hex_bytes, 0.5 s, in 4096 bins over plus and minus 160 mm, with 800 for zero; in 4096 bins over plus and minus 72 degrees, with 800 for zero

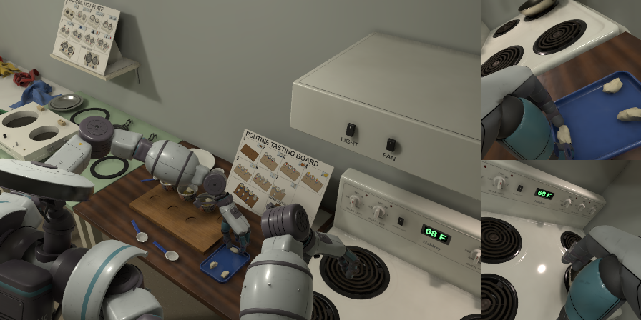R 200 921 784, 0 100 -1, 97 0 25, 119, tips 21 -14 152, 30 130 154, 6 130 155. L -30 1223 1165, -6 99 -9, -80 0 59, 15, tips 21 -34 153, 23 -83 155, 8 -54 92. Camera 1248, 0 58 81, 100 1 0

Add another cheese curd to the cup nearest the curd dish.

80080080080080080000080080080080080080080080080087880980A800800800E5280080080080181780380B7FF7E5
